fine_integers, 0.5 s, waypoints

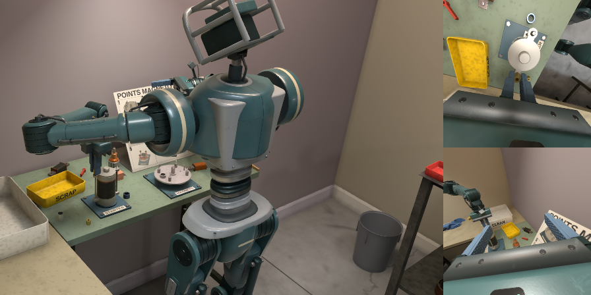R 527 -99 1145, 27 96 -7, 96 -27 6, 110. L 388 238 973, 0 0 -100, -99 -12 0, 13. Base. Camera -1000 974 1891, 65 -61 -46, -64 -76 11
52734,-9902,114517,-14469,-11602,-14096,11000,38830,23793,97333,-23436,20878,6,1253,0,0,0

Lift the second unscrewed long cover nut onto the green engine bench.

52741,-9902,114511,-14470,-11603,-14094,11000,38843,23807,97310,-29345,11245,-10,0,-10,3,0
